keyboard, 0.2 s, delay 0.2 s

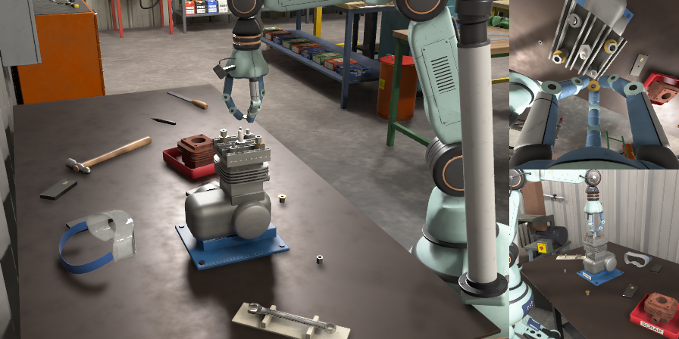R -18 418 1229, 0 100 0, -37 0 93, 17, tips 0 -17 147, 14 8 147, -14 8 147. Base. Camera 711, 0 41 91, 100 0 0

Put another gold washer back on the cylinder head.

> x15
